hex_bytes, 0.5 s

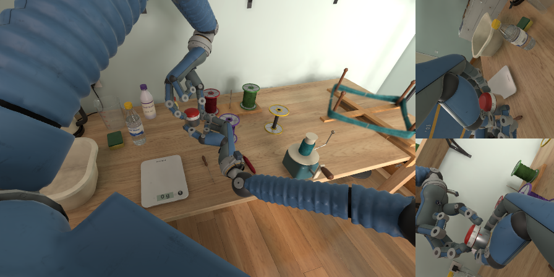R -55 476 616, -88 -13 46, 46 0 89, 33, tips 26 34 198, 27 114 200, 11 72 101, -19 69 90. L -70 425 624, 25 86 -45, 88 0 48, 54, tips 25 -30 198, 42 -110 199, 11 -110 200, -19 -69 90. Head 30 42. Camera 645, 0 68 74, 100 0 0

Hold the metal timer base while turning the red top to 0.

8008007FF800800800E0F8008008008008008008008008008008008007FF7FC8018008008008CF7F28A880980075E807803757808801814841800800
